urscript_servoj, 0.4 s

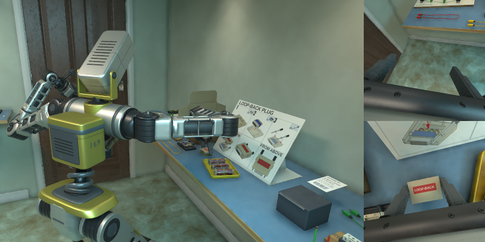R joints 89 52 -95 103 -112 84 89, 500 -273 26, 27 -19 -94, -58 -81 0, 63. L joints -20 59 75 135 -91 94 -18, 323 414 244, 80 -10 -59, -39 -83 -39, 110. Torso joints 322. Camera -662 -728 536, 85 44 -28, 47 -88 3
servoj([1.5505, 0.9089, -1.6544, 1.8051, -1.9481, 1.4616, 1.5532]) # right
rq_move(109) # right
servoj([-0.3542, 1.0317, 1.3105, 2.3494, -1.5863, 1.6336, -0.3203]) # left
rq_move(0) # left
set_torso([0.322])

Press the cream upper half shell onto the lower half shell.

servoj([1.5692, 0.9002, -1.6405, 1.8051, -1.9298, 1.4878, 1.5517]) # right
rq_move(132) # right
servoj([-0.3542, 1.0309, 1.3108, 2.3490, -1.5862, 1.6338, -0.3210]) # left
